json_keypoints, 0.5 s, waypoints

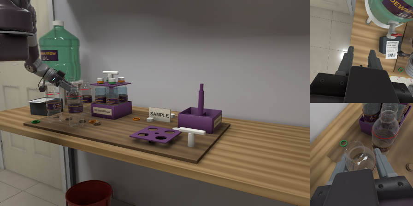R 567 -109 128, 34 -74 -59, -91 -41 -1, 59. L 590 261 342, 35 -11 -93, -30 -95 1, 36. Base. Camera -576 -764 315, 96 20 -20, 20 -98 0
{"right": {"points": [525.8, -20.7, 198.2, 602.9, -92.6, 128.4, 530.5, -125.3, 127.3]}, "left": {"points": [547.7, 274.5, 453.8, 581.3, 234.1, 342.4, 597.9, 287.4, 342.1]}, "base": [0.0, 0.0, 0.000]}

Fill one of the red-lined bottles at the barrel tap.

{"right": {"points": [496.2, -5.6, 263.3, 597.2, -36.3, 194.3, 548.9, -96.3, 193.4]}, "left": {"points": [547.3, 275.1, 453.9, 581.0, 234.4, 342.6, 597.7, 287.7, 342.2]}, "base": [-0.6, 0.6, 0.001]}
